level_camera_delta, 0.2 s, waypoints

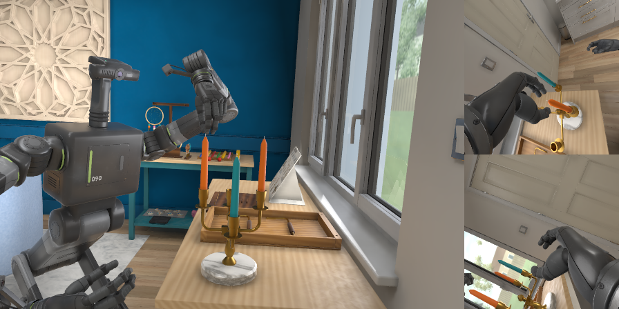R -206 331 626, 64 -42 64, 69 -5 -72, 50, tips 15 14 125, 24 79 125, 6 79 125, -10 40 66, -21 39 59. L -70 67 969, 4 100 -2, -47 4 88, 31, tips 15 -24 124, 24 -70 125, 7 -70 125, -10 -39 64, -21 -39 59. Base. Camera 499, 1 14 99, 100 -5 0

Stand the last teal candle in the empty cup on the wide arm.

R500500500500500500499t500500500i500500500m500500500r500501500l500500500 L504499502500498500499t500500500i500500500m500501500r500499501l500500501 B500500500
